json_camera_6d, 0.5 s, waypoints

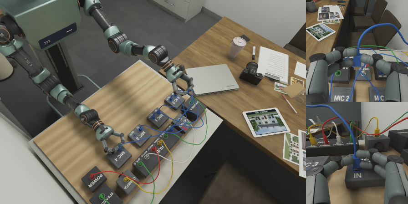R -161 228 962, 72 64 -27, -69 59 -42, 7, tips 0 -14 130, 12 7 131, -12 12 131. L 173 -46 957, 63 77 9, -66 60 -45, 7, tips 0 15 129, 12 -7 130, -12 -12 130. Base. Camera 1006, 8 -53 -84
{"right": {"position": [-0.161, 0.228, 0.962], "rotation": [0.111, -0.488, -0.866, -0.686, 0.593, -0.422], "gripper": 0.007, "thumb": [0.000, -0.014, 0.130], "index": [0.012, 0.007, 0.131], "middle": [-0.012, 0.012, 0.131]}, "left": {"position": [0.173, -0.046, 0.957], "rotation": [0.395, -0.224, -0.891, -0.664, 0.600, -0.445], "gripper": 0.007, "thumb": [0.000, 0.015, 0.129], "index": [0.012, -0.007, 0.130], "middle": [-0.012, -0.012, 0.130]}, "base": [0.000, 0.000, 0.000]}

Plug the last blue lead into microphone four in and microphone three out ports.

{"right": {"position": [-0.165, 0.239, 0.980], "rotation": [0.144, -0.460, -0.876, -0.686, 0.592, -0.424], "gripper": 0.000, "thumb": [0.000, 0.004, 0.117], "index": [0.012, -0.009, 0.121], "middle": [-0.012, -0.004, 0.122]}, "left": {"position": [0.174, -0.045, 0.957], "rotation": [0.396, -0.223, -0.891, -0.664, 0.601, -0.445], "gripper": 0.000, "thumb": [0.000, 0.003, 0.122], "index": [0.012, 0.002, 0.125], "middle": [-0.012, -0.002, 0.125]}, "base": [0.000, 0.000, 0.000]}
